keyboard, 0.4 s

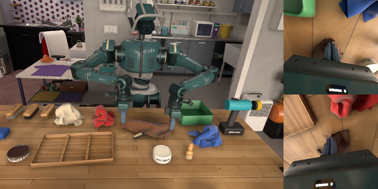R -64 543 839, -1 100 0, -2 0 100, 2. L 187 571 840, 0 100 1, 3 1 -100, 3. Base. Camera 604, 2 43 90, 100 -6 0

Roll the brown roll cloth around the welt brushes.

R> f12 s9 x2 L> x3
